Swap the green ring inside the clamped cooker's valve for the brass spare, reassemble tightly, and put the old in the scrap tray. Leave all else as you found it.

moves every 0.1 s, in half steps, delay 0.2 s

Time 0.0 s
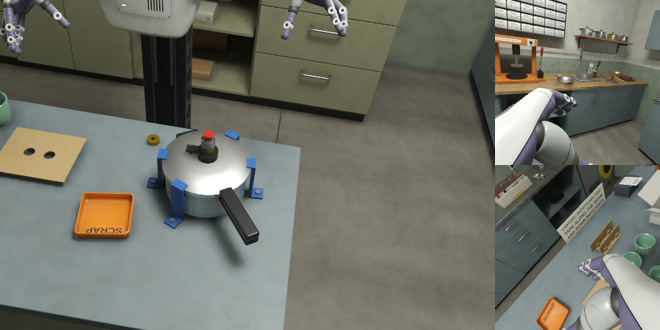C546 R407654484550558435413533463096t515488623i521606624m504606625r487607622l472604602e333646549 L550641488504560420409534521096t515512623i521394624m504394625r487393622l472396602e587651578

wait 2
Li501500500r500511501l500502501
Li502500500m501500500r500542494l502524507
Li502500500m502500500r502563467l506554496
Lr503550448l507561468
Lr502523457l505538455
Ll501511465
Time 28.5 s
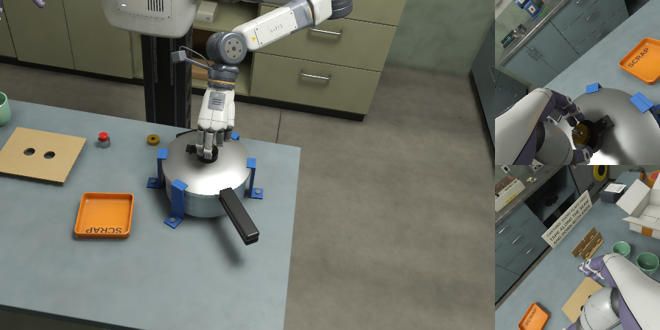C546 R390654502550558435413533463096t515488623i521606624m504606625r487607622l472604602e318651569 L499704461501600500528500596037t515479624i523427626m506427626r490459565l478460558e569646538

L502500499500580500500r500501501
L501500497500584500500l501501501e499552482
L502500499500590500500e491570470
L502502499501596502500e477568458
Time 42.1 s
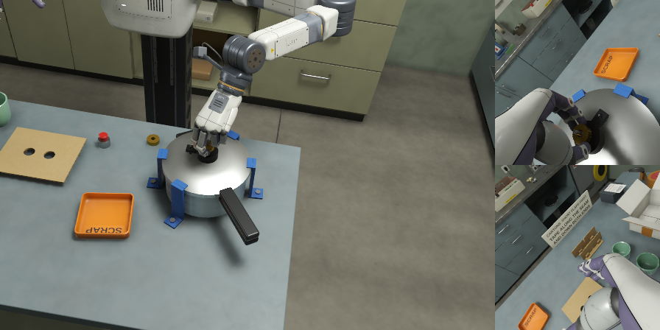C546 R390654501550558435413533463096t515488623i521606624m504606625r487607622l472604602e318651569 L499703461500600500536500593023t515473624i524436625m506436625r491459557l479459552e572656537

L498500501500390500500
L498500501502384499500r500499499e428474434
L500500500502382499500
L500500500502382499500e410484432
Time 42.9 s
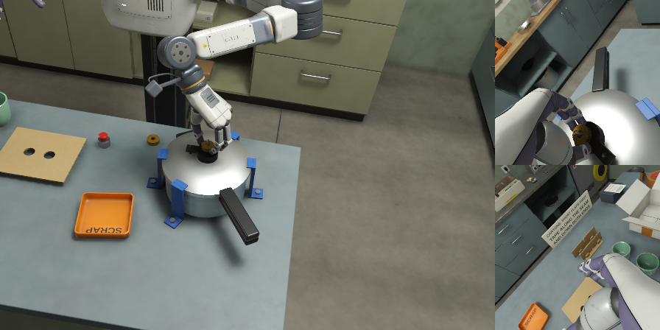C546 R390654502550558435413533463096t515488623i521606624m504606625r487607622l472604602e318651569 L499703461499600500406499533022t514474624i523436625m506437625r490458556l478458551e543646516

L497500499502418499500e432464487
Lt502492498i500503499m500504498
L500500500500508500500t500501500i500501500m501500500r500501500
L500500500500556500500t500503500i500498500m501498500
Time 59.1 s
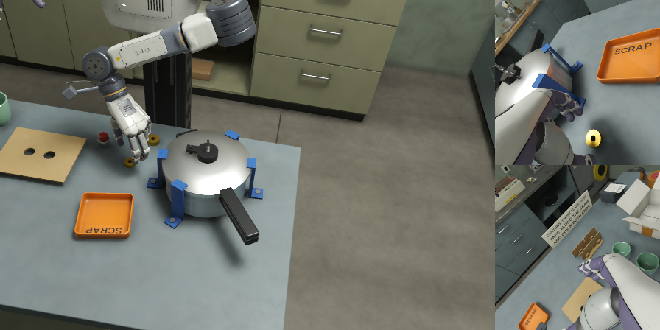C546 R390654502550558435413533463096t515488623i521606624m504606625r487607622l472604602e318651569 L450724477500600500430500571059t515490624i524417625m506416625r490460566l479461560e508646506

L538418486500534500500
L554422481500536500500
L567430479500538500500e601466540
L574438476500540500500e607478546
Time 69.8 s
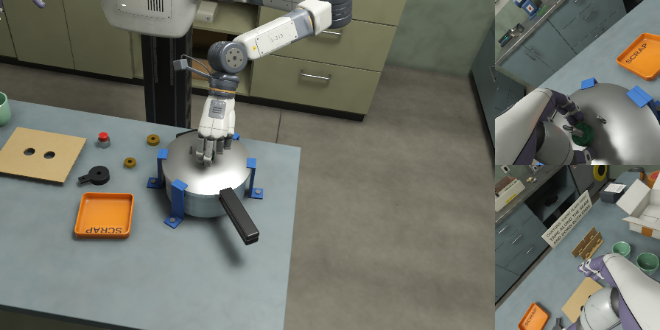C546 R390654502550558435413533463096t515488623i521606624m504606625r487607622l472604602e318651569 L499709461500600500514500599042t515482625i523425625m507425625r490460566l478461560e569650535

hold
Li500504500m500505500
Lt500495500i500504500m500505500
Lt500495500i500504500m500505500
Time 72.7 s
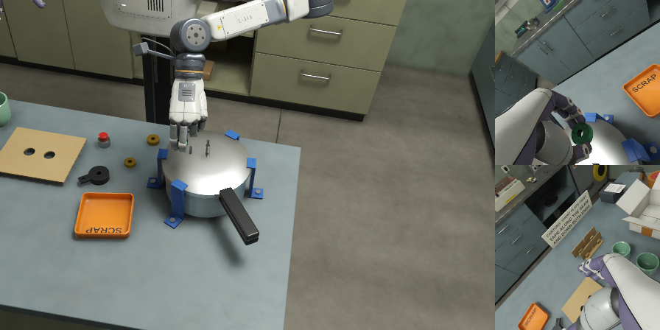C546 R390654502550558435413533463096t515488623i521606624m504606625r487607622l472604602e318651569 L478696452500600500492500600026t516474624i523433625m507433625r490457556l478458551e547639521

L407552458500472500500
L407554458498472501500
L410558459497472499500
L414562461497470499500e373544471
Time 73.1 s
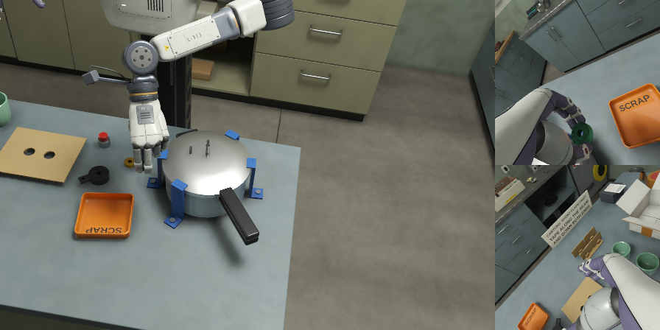C546 R390654502550558435413533463096t515488623i521606624m504606625r487607622l472604602e318651569 L459706443500600501471499596026t516474624i523433625m507433625r490457556l478458551e523643509

L421568466500472500500e377550481
L429570468500474500500e384562490
L453564477498480501500e414554496
L475552489498486501500
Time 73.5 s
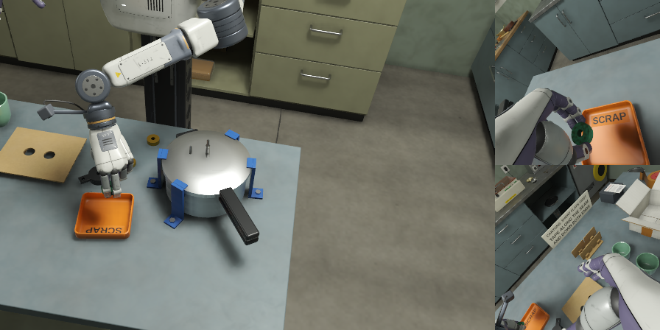C546 R390654502550558435413533463096t515488623i521606624m504606625r487607622l472604602e318651569 L442720435500600501453499588026t516474624i523433625m507433625r490457556l478458551e497653505

L492528495
hold
hold
hold
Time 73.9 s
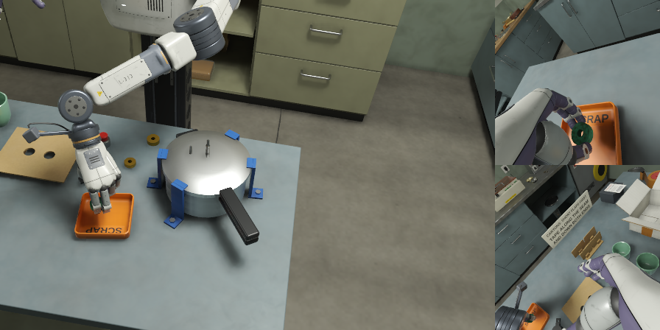C546 R390654502550558435413533463096t515488623i521606624m504606625r487607622l472604602e318651569 L439728434500600500447500585026t516474624i523433625m507433625r490457556l478458551e490659505

hold
L502514499
L502526499m499511495
L500536500
L500534500
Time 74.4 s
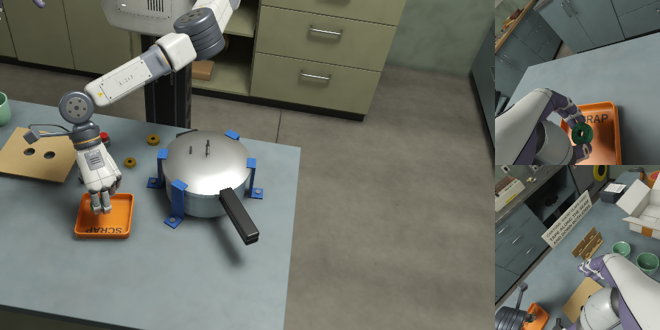C546 R390654502550558435413533463096t515488623i521606624m504606625r487607622l472604602e318651569 L439730434500600500447500585026t516474624i523433625m506433625r490457556l478458551e490661505

L500534500
L500526500
L498518501
L500508500t500487497i500505499m500508497
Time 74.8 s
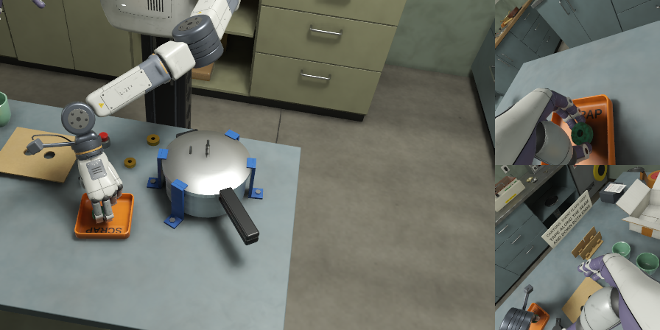C546 R390654502550558435413533463096t515488623i521606624m504606625r487607622l472604602e318651569 L439737434500600500447500585026t516474624i523433625m506434625r490457556l478458551e489665505

L500502500t500495499i500502500m500503499
Lt500501500i500499500m500499500
Lt500503500i500497500m500497500
Lt500505500i500495500m500496500
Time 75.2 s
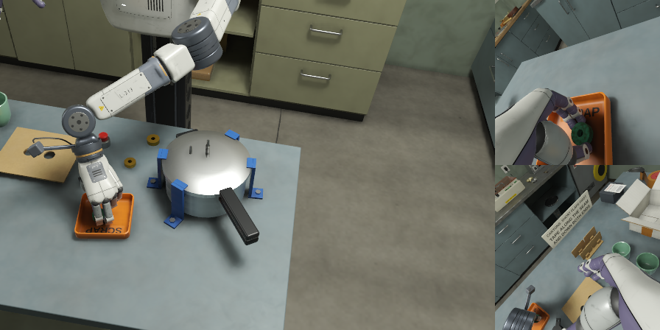C546 R390654502550558435413533463096t515488623i521606624m504606625r487607622l472604602e318651569 L439738434500600500447500585027t516474625i524432625m506432625r490457556l478458551e489666505

Lt500508500i500493500m500494500r500502504l501502502
Lt499508500i500496500r500501503l501503503
Lt499507500r500502507l500502506
Lr500500504
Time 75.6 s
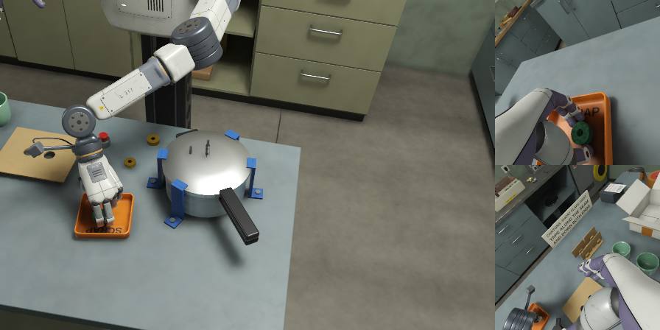C546 R390654502550558435413533463096t515488623i521606624m504606625r487607622l472604602e318651569 L439738434500600500447500585040t515481624i524425625m506426625r490458559l479460553e489666505

Lr500500504l500500503
Lr500500502l501500502
Lr500500502
Lt500494500i500502500m500502500r500501502
Lt501487498i499505499m500505499r500500499l500499499
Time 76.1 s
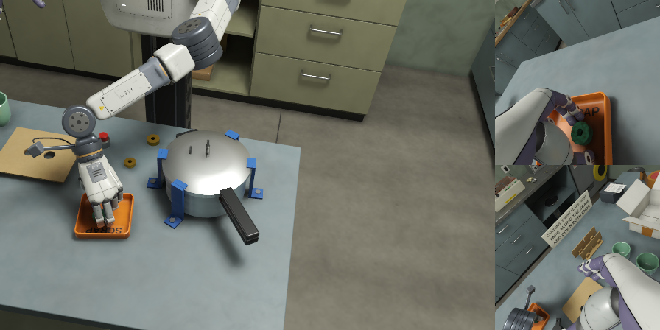C546 R390654502550558435413533463096t515488623i521606624m504606625r487607622l472604602e318651569 L439738434500600500447500585044t515484624i524425625m506426625r490459564l479461559e489666505

L500488500t501489498m500504499r500500499
L502468499t500497499i500501500m501500500l500500499
L502444499t499506501i501496501m500496501r500500502l500500501
L500432500t499508502i501495501m500495501e505460501
L501426506500502500500l500500502e511450503
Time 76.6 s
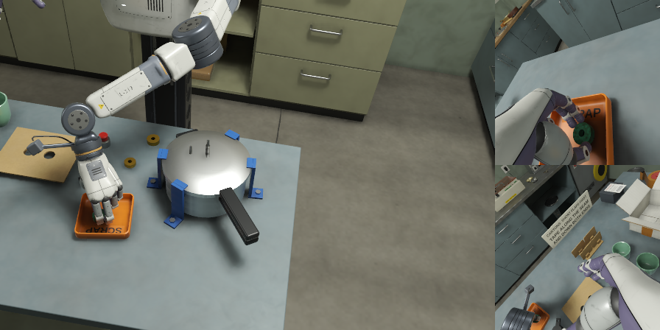C546 R390654501550558435413533463096t515488623i521606624m504606625r487607622l472604602e318651569 L439734434500600500447500585031t516475623i523429625m506429624r490459564l479461558e490662505

L505430516500508500500r500501501
L513436537500516500500
L521444562500522500500
L528456586502524499500e589440512
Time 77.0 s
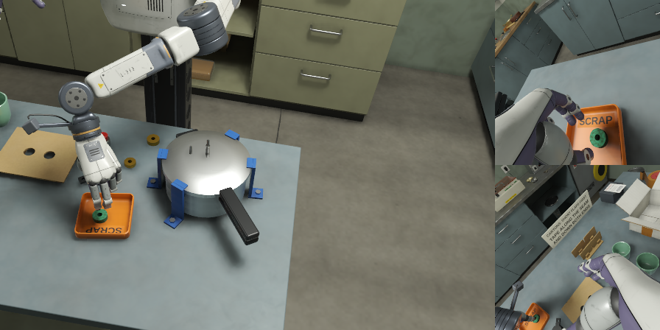C546 R390654502550558435413533463096t515488623i521606624m504606625r487607622l472604602e318651569 L440719436500600500451500587042t515482625i524425625m506424625r490460566l478461560e496652505

L533468597502526499500e589448516
L532480600502528499500e587460520
L533490602500528500500e583470522
L533496602502526499500e574476523
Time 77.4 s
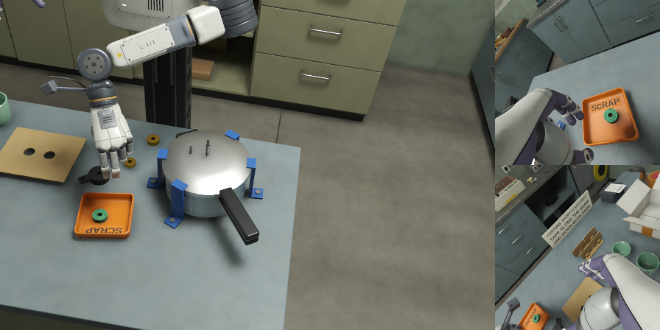C546 R390654502550558435413533463096t515488623i521606624m504606625r487607622l472604602e318651569 L446711454500600499467501594042t515482625i524425625m506424625r490460566l478461560e515641508

L534502603503526501500e570484523
L534508603503528501500e566492524
L533516602502528499500e564498522
L532526600502528499500e556504520
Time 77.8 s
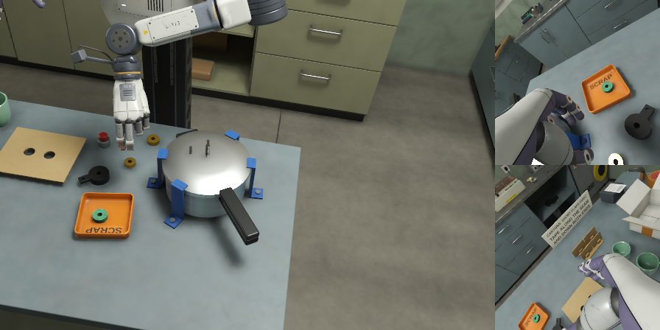C546 R390654502550558435413533463096t515488623i521606624m504606625r487607622l472604602e318651569 L452710475500600499486501599042t515482625i524425625m506424625r490460566l478461560e530637513

L531536594502526499500e549512515
L526546578502524499500e536520509
L518558557503520501500e523530500
L509560530501514502500e509534492
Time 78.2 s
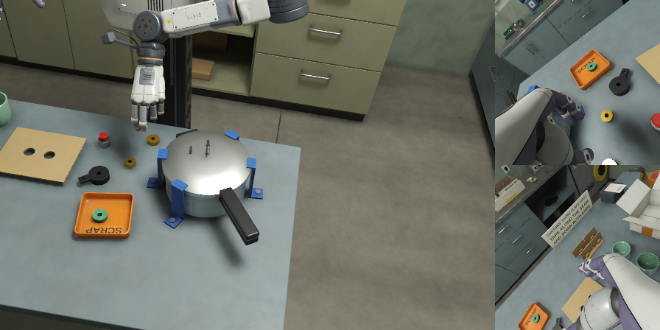C546 R390654502550558435413533463096t515488623i521606624m504606625r487607622l472604602e318651569 L459716495500600499505501600042t515482625i524425625m506424625r490460566l478461560e540640516

L504556511
L501538502500502500500
L500518500
hold
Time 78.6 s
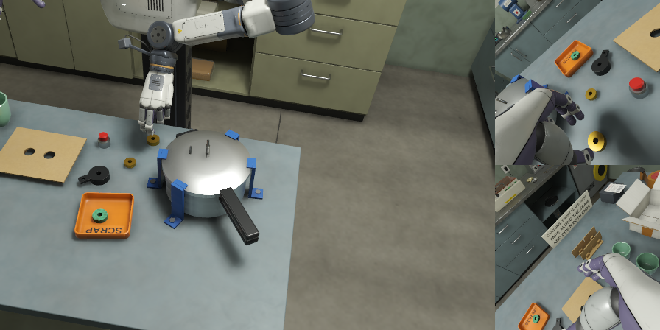C546 R390654502550558435413533463096t515488623i521606624m504606625r487607622l472604602e318651569 L461727501499600500514500599042t515482625i524425625m506424625r490460566l478461560e541646514

hold
hold
L501514497
L502528499
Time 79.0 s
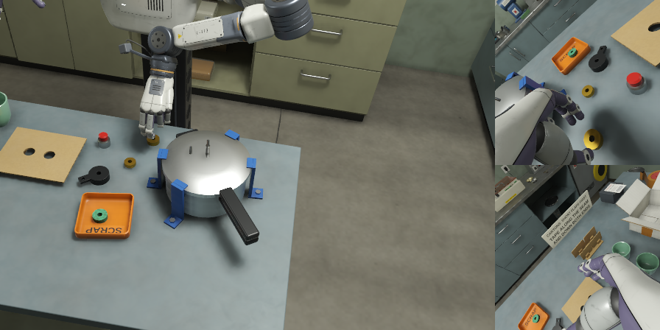C546 R390654502550558435413533463096t515488623i521606624m504606625r487607622l472604602e318651569 L461729501500600500514500599042t515482625i524425625m506424625r490460566l478461560e540647514

L502536499
L502536499
L500534500
L501528502e494514494
